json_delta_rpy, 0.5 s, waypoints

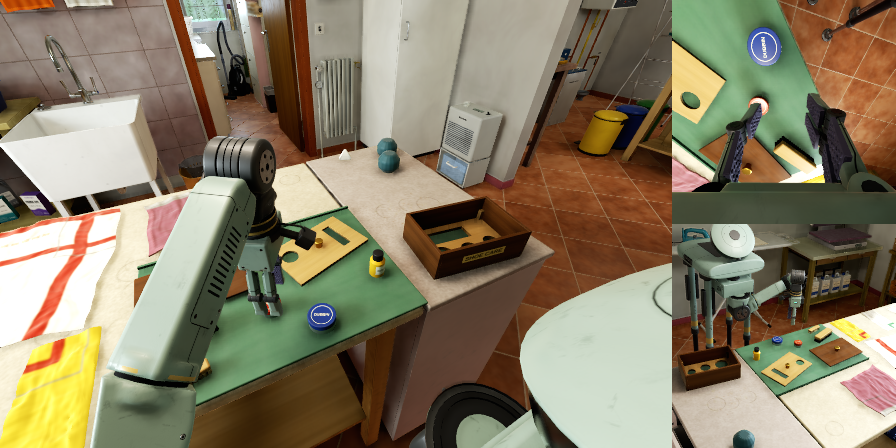R 566 136 148, -1 0 -100, -85 53 0, 57. Base. Camera 204 181 567, 71 -34 -62, -45 -89 -3

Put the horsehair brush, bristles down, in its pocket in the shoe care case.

{"arm": {"position": {"x": 34.4, "y": 83.4, "z": -27.9}, "rotation": {"roll": 0.0, "pitch": -0.2, "yaw": 31.3}}, "base": {"forward": 0.1, "left": 0.0, "turn_left": 0.0}}
